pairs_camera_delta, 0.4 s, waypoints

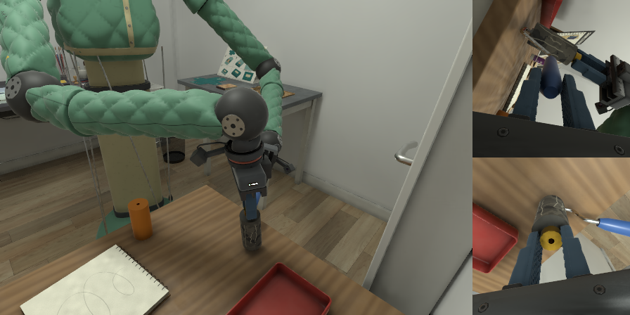R 27 104 539, 9 84 54, -19 -52 83, 22. L 65 73 699, -20 57 -80, 20 -77 -60, 23. Base. Camera 472, 3 -88 -48

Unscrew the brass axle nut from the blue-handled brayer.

R: position x=+0 y=+0 z=+0 rotation rx=-2.5 ry=-24.4 rz=-15.7 grip=-22 | L: position x=+0 y=+0 z=+0 rotation rx=+0.1 ry=+0.0 rz=-0.1 grip=-9 | base forward=+0 left=+0 turn_left=+0.0
